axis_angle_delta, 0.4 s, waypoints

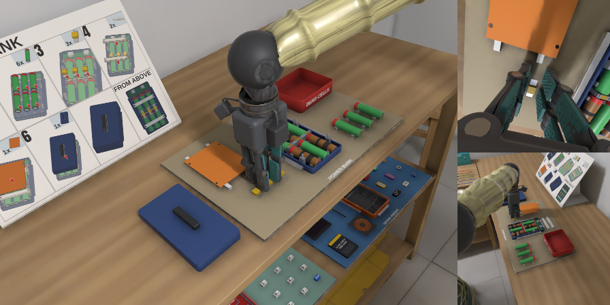R 617 298 28, 0 -1 -100, 34 -94 1, 20. Camera 103 533 556, 73 -24 -64, -39 -92 -9

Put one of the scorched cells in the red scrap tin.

position: -0.4 -1.0 1.9; rotation: 0.36 -0.91 0.22 0.1; gripper: 0.0
